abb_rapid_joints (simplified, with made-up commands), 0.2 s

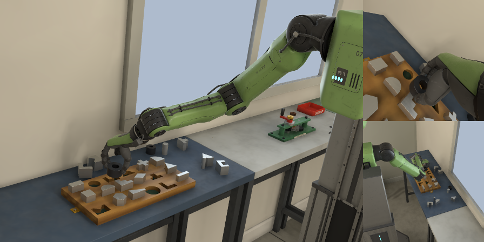R joints -1 40 84 -70 71, 426 -533 90, -1 -9 -100, 40 -91 8, 42, tips 15 18 124, 24 76 125, 6 75 125, -10 43 56. Torso joints 895. Camera 1145 558 786, -62 -69 -37, -77 63 12
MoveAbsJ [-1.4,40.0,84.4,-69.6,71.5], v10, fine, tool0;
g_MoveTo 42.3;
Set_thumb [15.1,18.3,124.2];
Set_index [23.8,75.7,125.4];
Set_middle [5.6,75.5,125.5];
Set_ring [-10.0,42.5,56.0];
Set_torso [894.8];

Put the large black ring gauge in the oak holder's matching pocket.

MoveAbsJ [-10.6,40.9,95.2,-71.1,75.6], v300, fine, tool0;
g_MoveTo 27.4;
Set_thumb [17.2,46.1,116.7];
Set_index [22.0,60.6,122.3];
Set_middle [5.9,60.8,120.4];
Set_ring [-9.9,42.6,56.0];
